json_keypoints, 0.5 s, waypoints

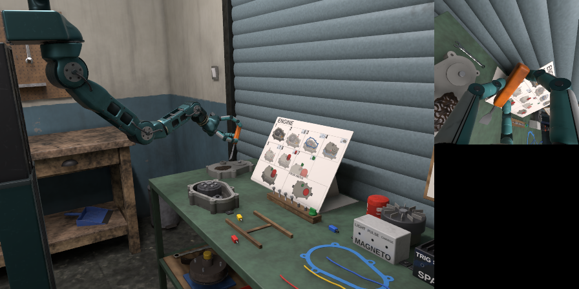R 755 147 186, 85 -32 -43, -4 -84 55, 50, tips 0 -11 154, 39 22 153, -39 22 153. Base. Camera 40 -1237 520, 40 89 -24, 91 -42 -5
{"arm": {"points": [653.8, 185.7, 237.5, 756.8, 176.8, 167.2, 753.8, 117.8, 205.6], "thumb": [0.0, -10.7, 153.9], "index": [38.9, 22.5, 152.5], "middle": [-38.9, 22.5, 152.6]}, "base": [0.0, 0.0, 0.000]}

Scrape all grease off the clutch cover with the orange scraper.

{"arm": {"points": [659.3, 189.5, 249.2, 763.6, 178.7, 184.7, 751.7, 126.1, 198.2], "thumb": [0.0, 6.5, 144.7], "index": [35.2, 19.6, 152.2], "middle": [-35.2, 19.6, 152.2]}}
